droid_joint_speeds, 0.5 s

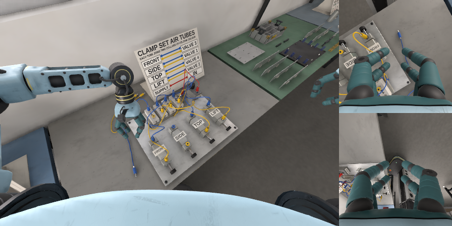R joints 103 75 -98 66 -83 101 -43, 444 -546 287, -8 12 -99, -83 -56 0, 25, tips 19 -20 131, 19 21 131, -19 20 131, -19 -21 131. L joints 92 46 -106 111 -68 87 156, 331 150 185, -46 -3 -89, -9 100 1, 25, tips 19 20 131, 19 -20 131, -19 -20 131, -19 20 131. Torso joints 811. Base. Head 2 57. Camera 123 0 657, 54 2 -84, 3 -100 0

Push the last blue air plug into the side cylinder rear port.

[0.00, 0.00, 0.00, -0.01, 0.00, 0.01, 0.00, 0.78, 0.000, 0.000, 0.000, 0.000, 0.000, 0.000, 0.000, 0.000, 0.000, 0.000, 0.000, 0.000, -0.46, 0.16, -0.18, -0.28, 0.50, -0.07, -0.25, 0.78, 0.000, 0.000, 0.000, 0.000, 0.000, 0.000, 0.000, 0.000, 0.000, 0.000, 0.000, 0.000, -0.003, 0.000, 0.000, 0.000, 0.00, 0.00]
